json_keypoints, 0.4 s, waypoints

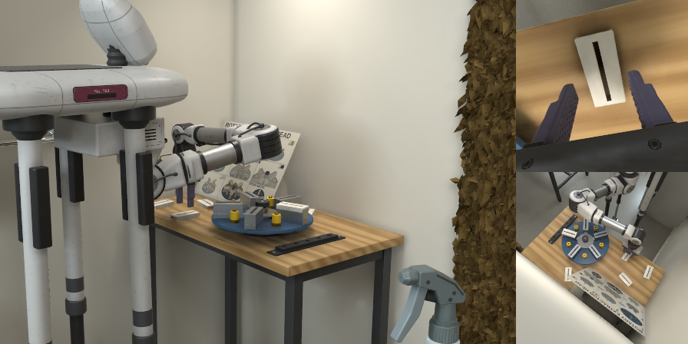R 573 232 54, 0 0 -100, 9 100 0, 52. Base. Camera -824 -1472 595, 70 69 -20, 70 -71 1
{"arm": {"points": [572.8, 231.8, 173.9, 569.6, 195.7, 54.0, 576.1, 267.5, 53.8]}, "base": [0.0, 0.0, 0.000]}

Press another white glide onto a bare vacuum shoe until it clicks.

{"arm": {"points": [573.5, 231.8, 154.2, 570.5, 195.9, 34.1, 577.0, 267.7, 34.2]}, "base": [-0.1, 0.0, 0.000]}
